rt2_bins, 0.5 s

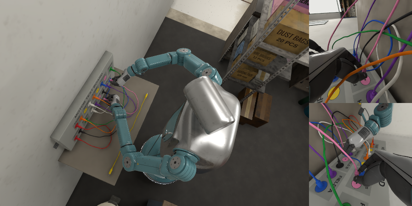R 569 -145 187, 79 0 -61, 0 100 0, 1, tips 15 35 124, 16 57 126, 7 45 64. L 570 -48 84, 80 0 -61, 0 100 0, 1, tips 15 -36 124, 16 -59 125, 6 -45 65. Base. Camera 224 421 1346, 3 -42 -91, -92 -37 14

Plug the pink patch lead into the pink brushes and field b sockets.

0 139 129 128 128 138 125 255 128 128 128 128 128 128 128 128 129 136 129 126 127 141 131 255 128 128 128 128 128 128 128 128 128 128 128 128
